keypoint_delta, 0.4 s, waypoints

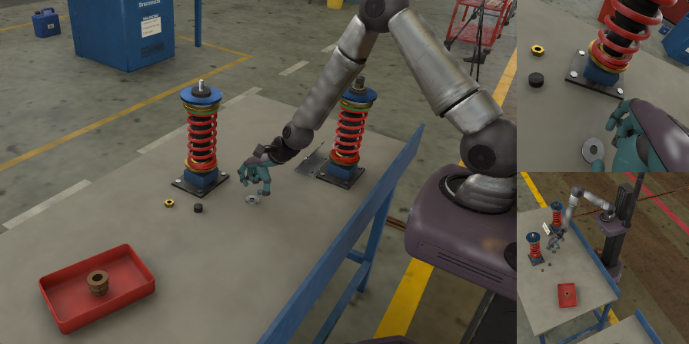R 37 732 1016, -6 98 -17, -67 8 74, 26, tips 16 18 106, 16 75 107, 7 43 74, -10 40 66, -22 39 59. Base. Camera 1502, 4 55 84, 100 -7 0

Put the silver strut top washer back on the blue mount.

R499535499504499498498500504t500500500i500500500m499501501r500500500l500501499 B500500500
